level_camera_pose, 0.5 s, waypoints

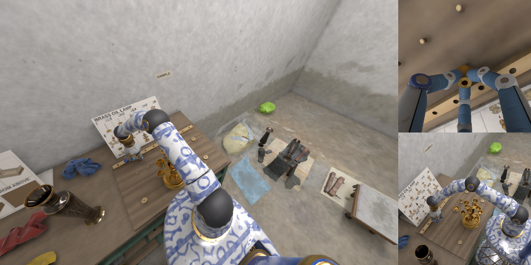R -396 772 466, 0 100 0, -87 1 50, 11, tips 0 -13 145, 11 6 145, -13 7 145. Base. Camera 826, 0 75 66, 100 0 0
R401693366500600500413501550011t500500500i500500500m500500500 B500500500

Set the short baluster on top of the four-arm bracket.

R407675363500600500413501550025t500527482i466483471m535479468
